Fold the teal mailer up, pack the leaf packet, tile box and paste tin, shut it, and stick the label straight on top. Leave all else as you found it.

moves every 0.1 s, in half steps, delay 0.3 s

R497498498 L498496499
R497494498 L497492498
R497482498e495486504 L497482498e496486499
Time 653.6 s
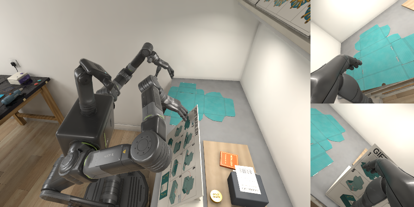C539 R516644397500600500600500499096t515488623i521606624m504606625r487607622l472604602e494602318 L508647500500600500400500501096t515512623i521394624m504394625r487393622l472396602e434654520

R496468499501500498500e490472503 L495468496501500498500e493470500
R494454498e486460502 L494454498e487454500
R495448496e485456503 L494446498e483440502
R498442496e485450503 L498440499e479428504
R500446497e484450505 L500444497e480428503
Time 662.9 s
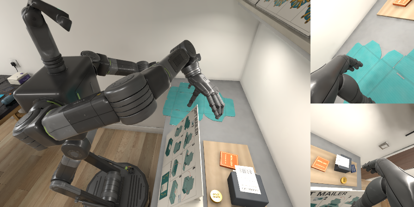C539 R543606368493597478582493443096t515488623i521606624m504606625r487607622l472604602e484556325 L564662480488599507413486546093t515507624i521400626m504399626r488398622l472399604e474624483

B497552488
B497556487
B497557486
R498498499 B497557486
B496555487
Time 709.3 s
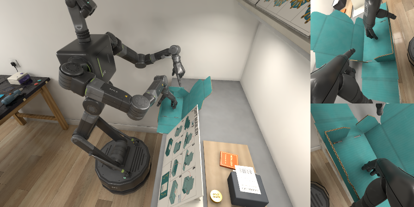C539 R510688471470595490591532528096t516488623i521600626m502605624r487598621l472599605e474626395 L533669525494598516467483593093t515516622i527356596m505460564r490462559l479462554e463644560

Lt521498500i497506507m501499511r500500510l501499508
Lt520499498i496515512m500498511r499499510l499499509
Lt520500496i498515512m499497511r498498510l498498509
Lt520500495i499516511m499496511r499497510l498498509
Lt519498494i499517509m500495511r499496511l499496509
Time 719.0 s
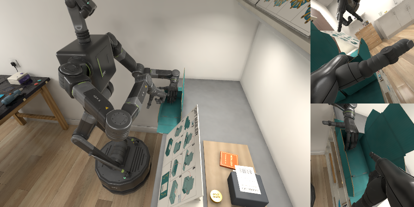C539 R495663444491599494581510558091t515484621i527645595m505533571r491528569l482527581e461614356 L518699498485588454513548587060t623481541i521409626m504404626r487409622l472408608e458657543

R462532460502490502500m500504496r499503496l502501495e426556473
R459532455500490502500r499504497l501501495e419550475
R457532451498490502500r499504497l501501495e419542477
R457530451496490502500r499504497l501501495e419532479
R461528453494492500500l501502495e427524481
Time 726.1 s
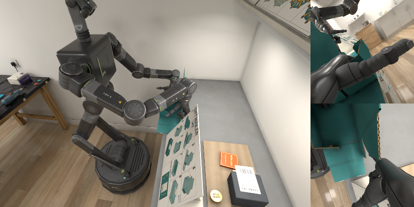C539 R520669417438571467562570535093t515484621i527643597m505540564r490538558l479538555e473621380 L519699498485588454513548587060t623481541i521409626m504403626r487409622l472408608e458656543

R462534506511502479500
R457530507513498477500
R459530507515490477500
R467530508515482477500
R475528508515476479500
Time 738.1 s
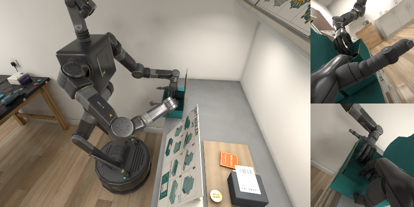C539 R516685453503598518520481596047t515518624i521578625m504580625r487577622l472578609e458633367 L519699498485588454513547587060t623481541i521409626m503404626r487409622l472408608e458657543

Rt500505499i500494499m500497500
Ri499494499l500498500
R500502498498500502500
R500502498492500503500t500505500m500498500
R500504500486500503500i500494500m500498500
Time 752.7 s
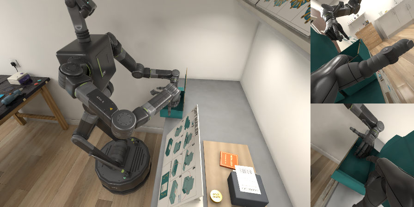C539 R517670444500600500520500598081t515484621i525633608m505527589r492523584l482527584e463620363 L519699498485588454513547587060t623481541i521409626m503403626r487409622l472408608e458656543

R473472444486532507500m500502495r499502495l502501495
R470468438485536509500m500502495r499502496l502501495
R472468438485536509500m500502495r499502496l502501495
R472470440483534509500m500502495r499503496l502501495e476462460
R474468440483534511500m500503495r499503496l502501495
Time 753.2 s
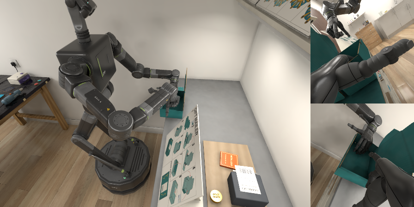C539 R514667438497600495532506594087t515484621i527643597m506529579r492525575l482527576e461617358 L519699498485588454513547587060t623481541i521409626m503403626r487409622l472408608e458657543

R480466443483536511500m500503496r499503496l502501495
R489466449483534513500m500503496r499503496l501501495
R501464458481532515500m500503496r499503496l501502495
R516460467481532517500m500504496r499503496l501502496
R531458478481530519500m500504497r500504497l501502496
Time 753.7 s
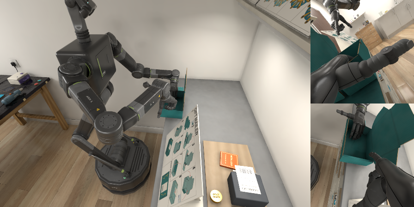C539 R507659422485598484559522578089t515484621i527643597m506533571r491529567l482529569e454608348 L519699498485588454513547587060t623481541i521409626m503404626r487409622l472408608e458656543

R553460487483528521500m500504497r500504497l501502496
R574466497485526521500m500502498r499504497l500502496
R571484512489520515500l500503497
R546508533l500503497
R510528537500498494500l500503497
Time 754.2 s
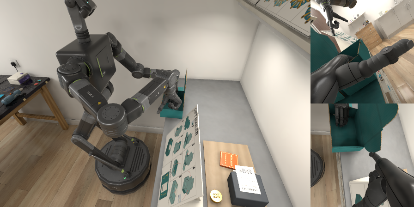C539 R513648414463590475573544552093t515484621i527643597m505540564r491536560l481532561e464600356 L519699498485588454513547587060t623481541i521409626m503404626r487409622l472408608e458656543

R479540523507488486500l500503497
R460544506511484481500l500503497
R454546503515482479500i500500501e451528449
R455544511515486481500i501499501
R457542521515490483500i501498502
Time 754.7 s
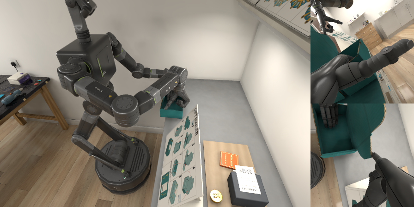C539 R519651420462589475574546549093t515484621i527644596m505540564r490537559l479536556e468602361 L519699498486588454513547587060t623481541i521409626m503403626r487409622l472408608e458657543

R462534534511496487500i502497503
R471522546507502490500
R482512559502508496500i506498502
R496504566500512500500i509500499
R508500569500516502500i512502497
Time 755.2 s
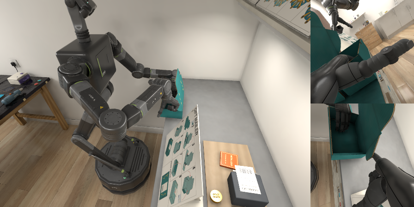C539 R509662423479596484575526561093t515484621i524643597m505540564r490537559l479538555e458609351 L519699498485588454513548587060t623481541i521409626m503404626r487409622l472408608e458656543

R518500567500522502500i512505493
R526498562500528502500i506506492
R531498556500532500500i498507491
R535498542498532500500i489506494
R541498525498524500500i487503497e526494538
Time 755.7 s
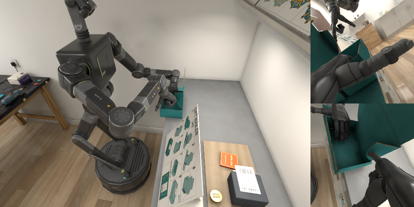C539 R508664438479597488583524551092t515484621i534642598m505540564r490537559l479538555e464613361 L519699498485588454513548587060t623481541i521409626m503404626r487409622l472408608e458656543

R536498508500516500500i486498503
R520498499i487494507
Ri490492508
Ri498499501 Li499499500m502501499r501500500l495501501
Ri508505494 Li499498499m503502498
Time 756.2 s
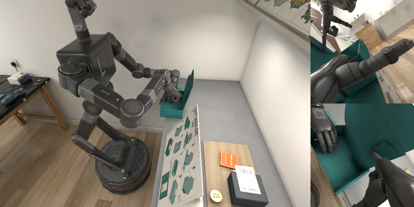C539 R516664448476597492592525531094t515484621i525646594m505540564r490537559l479538555e472613372 L519699498485588454513547587060t623481541i521409626m503403626r487409622l472408608e458656543

Ri514505494 Li499498499m503502498
R484500493500496500500i514504494
R455500485500488500500i514503493 Li501501500m500502500
R436500472500482500500i508505492 Li502502501m498501502
R432500458500480500500i498505494
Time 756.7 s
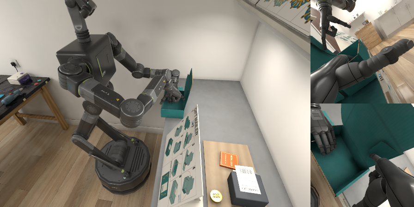C539 R517664448476597493592525530092t515484621i526642599m505540564r490537559l479538555e472613372 L519699498486588455513547587061t623481541i520407625m506404624r488408622l467409608e458657543

R439500444500480500500i487502499 Li500502501m498500502r500501500
R448498437500480502500i486498505 Lm497500501
R463498448500484502500i493497505 Li498503500m497501501r499502500
R482500473i500497504 Li498504500m497503501
Ri502499501 Li499504500m499504501
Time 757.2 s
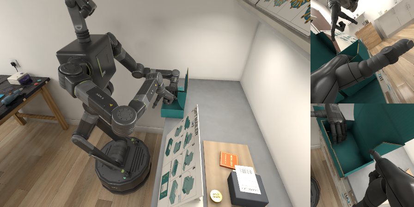C539 R503664440478597490587524542095t515484621i532647591m505540564r490537559l479538555e464614360 L519699498485588455513547587061t623481541i522407625m505403625r488408622l467409608e458656543

Ri502503496 Lm501505500
hold
Ri501503496
hold
hold
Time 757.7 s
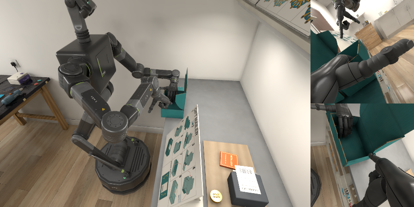C539 R498664433478597488584524549092t515484621i526643598m505540564r490537559l479538555e458613353 L518699498485588454513547587060t623481541i520409625m502403626r487409622l467409608e458656543

R503498510502496496500t500513503i498485515m500497522r500496522l502496517
R505496518504494492500t500519503i494453529m499520557r498517555l499511545
R505496524507492490500t500519502i495454524m498531556r497535557l493536550
R506496526507492490500t500513500i497468511e506500504
R506496526507492490500t500512500i500483502
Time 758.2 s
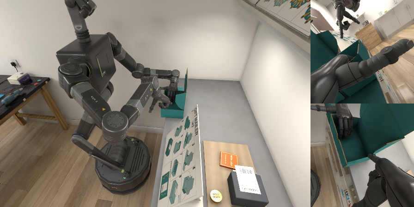C539 R499663434480597489584523550079t515491623i525634607m506536579r490533573l480533566e458613353 L518699498485588454513547587060t623481541i520409625m503403625r487409622l467409608e458656543

R508496527505492490500t500514500i500487500m500504501
R512498531505492490500t500516500i500489500
R518500535504494492500t500508500i500489500
R524502540504496494500t500506500i500488500
R527504542504496496500t500501500i500492500
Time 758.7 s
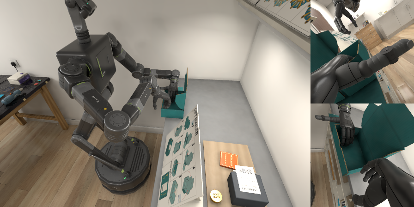C539 R501663440489599493581513557046t515516625i521585625m504569625r487569621l473571609e460614355 L518699498485588455513547587060t623481541i520409625m503404625r487409622l467409608e458657543

R527504542504496496500t501512497i500497499m500497499
R529504542504498496500t500502500i500498500m501500500
R529504542502498496500t500505499i500496499m500499500
R529506542502498496500t501513496i500490498m500497499
R527506542502498494500t499497500i500498500m500501500
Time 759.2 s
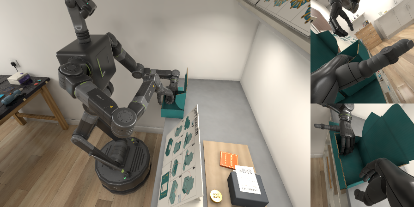C539 R507664451494600496579507560026t516528623i521572625m504567625r487569621l473571609e464617362 L518699498485588455513547587060t623481541i520409625m503403625r487409622l467409608e458657543

R527506542504498494500t499492502
R529506544
R529510542504498496500e518502537
R524528536 L496510500
R517550523502498496500 L496504500
